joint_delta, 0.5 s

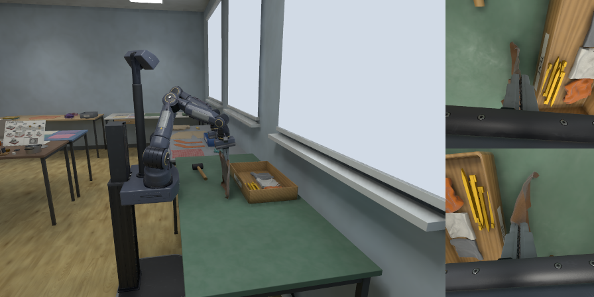R joints -70 57 -92 105 -129 -69 56, 451 -137 250, 15 11 -98, -99 -1 -16, 2. L joints 0 24 28 103 -33 58 -47, 449 90 250, 15 -10 -98, 99 1 15, 2. Torso joints 594. Base. Camera 144 -1588 688, 19 95 -25, 98 -19 0

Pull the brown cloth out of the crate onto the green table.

R554479505383486424541498 L510516513389535568438500 B500500500
